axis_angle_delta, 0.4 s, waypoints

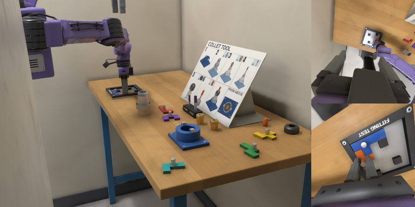R 495 106 893, 0 0 -100, 37 93 0, 19. L 542 240 1272, 0 0 -100, 0 -100 0, 94. Base. Camera -38 -1352 1333, 41 85 -32, 89 -44 -4

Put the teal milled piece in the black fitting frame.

right position: -0.1 0.0 1.4; rotation: -0.63 0.76 -0.17 0.1
left position: 0.0 0.0 0.0
